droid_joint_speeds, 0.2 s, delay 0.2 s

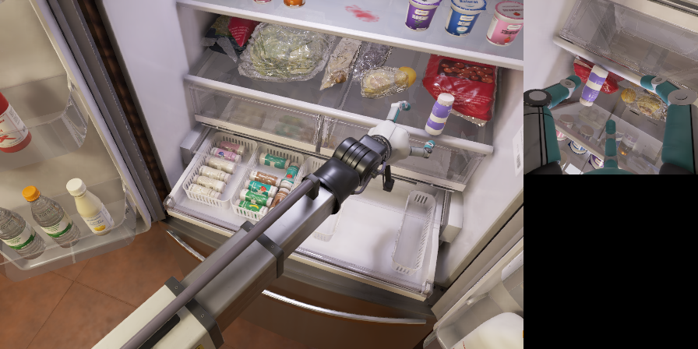R joints 68 118 118 2 -24 -92, 393 -833 342, 36 -84 -40, 92 39 0, 96, tips 0 -56 147, 49 28 147, -49 28 147. Torso joints 750. Camera -56 -300 1001, 57 -22 -79, -40 -92 -3

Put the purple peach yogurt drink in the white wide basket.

[0.00, 0.000, 0.000, -0.06, 0.05, 0.06, 0.32, 0.000, 0.000, 0.000, 0.000, 0.000, 0.000, 0.000, 0.000, 0.000, -0.001]
